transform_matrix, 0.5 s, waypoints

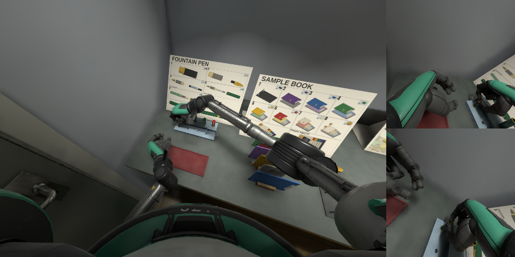R 533 87 47, 6 12 -99, 37 92 14, 0, tips 18 37 106, 19 54 108, 7 45 64, -10 42 57, -22 41 52. L 416 136 74, 83 -26 -49, -29 -96 0, 20, tips 15 -30 124, 24 -64 126, 6 -65 125, -10 -40 66, -21 -39 60. Base. Head 1 50. Camera 98 1 572, 60 1 -80, 2 -100 0
right matrix: -0.926 0.371 0.065 0.533 0.376 0.918 0.125 0.087 -0.013 0.140 -0.990 0.047; gripper: 0.000; thumb: 0.018 0.037 0.106; index: 0.019 0.054 0.108; middle: 0.007 0.045 0.064; ring: -0.010 0.042 0.057; little: -0.022 0.041 0.052
left matrix: 0.469 -0.292 0.834 0.416 -0.142 -0.956 -0.255 0.136 0.872 0.001 -0.490 0.074; gripper: 0.020; thumb: 0.015 -0.030 0.124; index: 0.024 -0.064 0.126; middle: 0.006 -0.065 0.125; ring: -0.010 -0.040 0.066; little: -0.021 -0.039 0.060
base: 0.000 0.000 0.000
head: 0.018 0.874

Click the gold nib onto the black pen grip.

right matrix: -0.926 0.371 0.065 0.534 0.376 0.918 0.125 0.086 -0.013 0.140 -0.990 0.038; thumb: 0.021 0.055 0.094; index: 0.022 0.038 0.097; ring: -0.010 0.043 0.056; little: -0.021 0.042 0.051
left matrix: 0.468 -0.293 0.834 0.416 -0.141 -0.956 -0.257 0.136 0.872 0.003 -0.489 0.074; thumb: 0.015 -0.029 0.124; index: 0.024 -0.064 0.125; middle: 0.007 -0.065 0.125
head: 0.017 0.874
